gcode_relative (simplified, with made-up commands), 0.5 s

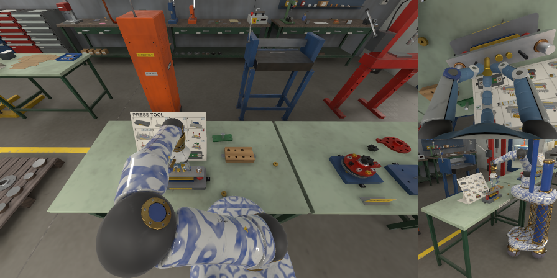R 353 276 1011, 1 1 -100, 72 69 1, 14, tips 0 -15 146, 13 7 146, -13 7 145. Base. Head 0 50. Camera 17 151 1603, 65 0 -76, 0 -100 0

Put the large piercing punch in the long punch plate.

G91 G1 X0.1 Y0.5 Z-26.7 A0.0 B0.0 C0.0 S0.5
